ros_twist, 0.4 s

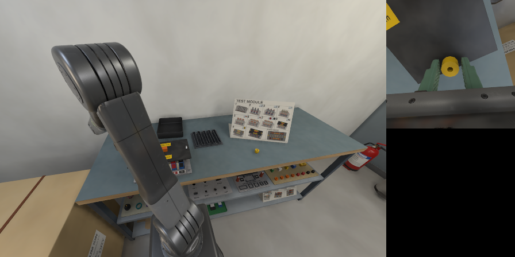R 434 219 154, 0 0 -100, -93 37 0, 34. Base. Head -11 38. Camera -84 -15 684, 77 -15 -62, -19 -98 0

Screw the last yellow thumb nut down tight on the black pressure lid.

twist: {linear: {x: 0.000, y: -0.035, z: 0.090}, angular: {x: -0.01, y: 0.00, z: 0.04}}
gripper: {position: 0.034}
cmd_vel: {linear: {x: 0.000, y: 0.000}, angular: {z: 0.000}}
head: {pan: 0.00, tilt: 0.00}
